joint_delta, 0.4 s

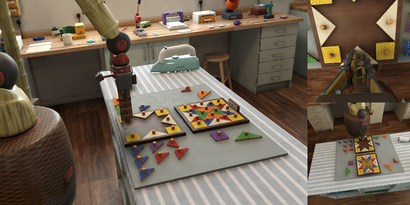R joints -30 -2 39 115 -1 28 8, 371 197 72, 0 -1 -100, 39 -92 1, 8. Torso joints 247. Base. Camera 684 -797 597, -19 89 -42, 98 17 -7

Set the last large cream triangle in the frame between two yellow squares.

R500518513492500476501492 B500500500
